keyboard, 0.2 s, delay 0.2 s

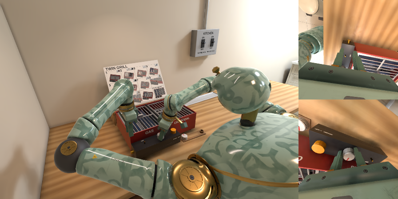R 47 513 638, -24 96 12, -44 0 -90, 34. L -107 428 567, 1 100 0, -44 0 90, 28. Base. Camera 606, -2 43 90, 100 4 0

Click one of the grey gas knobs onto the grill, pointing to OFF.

R> f2 w1 x34
